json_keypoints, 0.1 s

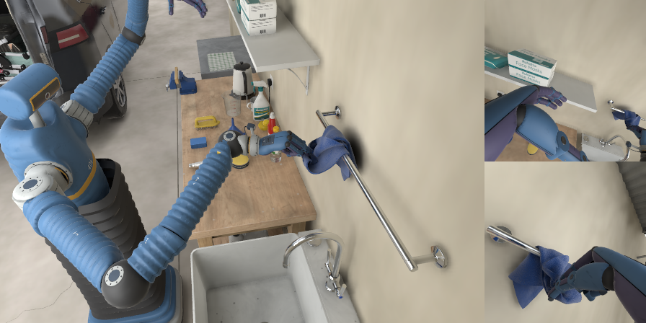R 895 -354 885, 81 -10 -57, 49 -40 77, 3, tips 17 23 145, 15 43 143, 7 38 67, -9 36 57. L 592 186 1181, 31 -79 -53, -87 -46 17, 116, tips 15 27 139, 23 -111 142, 6 -111 142, -11 -111 137. Camera 613 -1126 1556, 8 75 -65, 99 -15 -6
{"right": {"points": [797.4, -342.4, 953.4, 889.6, -349.6, 876.1, 900.7, -358.7, 893.4], "thumb": [17.5, 22.9, 144.6], "index": [15.1, 42.9, 143.2], "middle": [6.7, 37.9, 67.3], "ring": [-8.7, 35.8, 57.3]}, "left": {"points": [554.5, 280.5, 1245.0, 532.5, 154.6, 1193.0, 651.1, 217.3, 1169.4], "thumb": [15.1, 26.8, 138.8], "index": [23.1, -110.9, 142.2], "middle": [6.0, -110.8, 142.1], "ring": [-10.5, -111.5, 137.5]}}

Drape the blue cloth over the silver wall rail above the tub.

{"right": {"points": [810.4, -342.1, 932.6, 902.9, -349.7, 855.9, 913.1, -357.9, 871.6], "thumb": [17.5, 61.3, 139.6], "index": [23.3, 7.9, 119.5], "middle": [7.4, 37.1, 66.1], "ring": [-8.7, 35.9, 57.2]}, "left": {"points": [554.3, 280.8, 1245.6, 532.2, 154.9, 1193.6, 650.8, 217.5, 1170.0]}}
